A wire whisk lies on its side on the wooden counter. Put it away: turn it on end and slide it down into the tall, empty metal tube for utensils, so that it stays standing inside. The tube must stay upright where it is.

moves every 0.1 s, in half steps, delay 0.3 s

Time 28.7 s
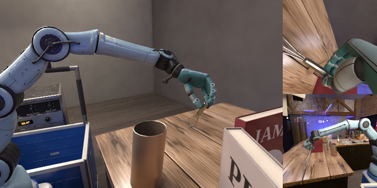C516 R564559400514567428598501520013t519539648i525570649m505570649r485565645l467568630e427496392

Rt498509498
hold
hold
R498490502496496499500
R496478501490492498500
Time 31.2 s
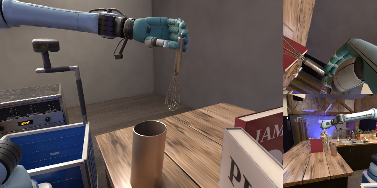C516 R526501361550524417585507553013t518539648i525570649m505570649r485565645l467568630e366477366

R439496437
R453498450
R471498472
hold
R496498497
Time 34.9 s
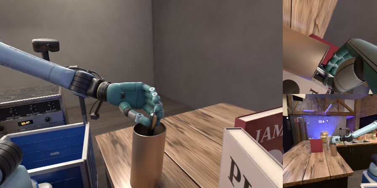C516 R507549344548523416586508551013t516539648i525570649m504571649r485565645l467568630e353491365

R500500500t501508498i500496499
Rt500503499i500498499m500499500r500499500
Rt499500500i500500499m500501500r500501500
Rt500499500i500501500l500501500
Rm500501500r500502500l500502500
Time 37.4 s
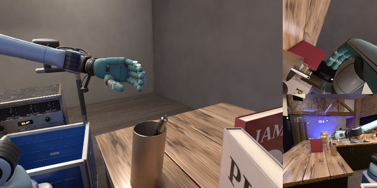C516 R492530370549523416585507552047t518523648i525588649m504588649r485589644l467591630e343486355

hold
hold
hold
hold
hold
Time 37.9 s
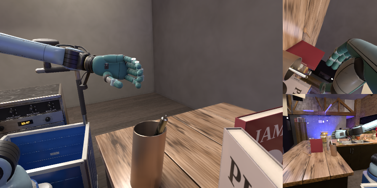C516 R491529371549523416585507551047t518523648i525588649m504588649r485589644l467591630e343486355

hold
hold
hold
hold
hold
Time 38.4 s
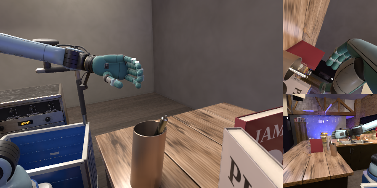C516 R491529371549523416585507551047t518523648i525588649m504588649r485589644l467591630e343486355

done
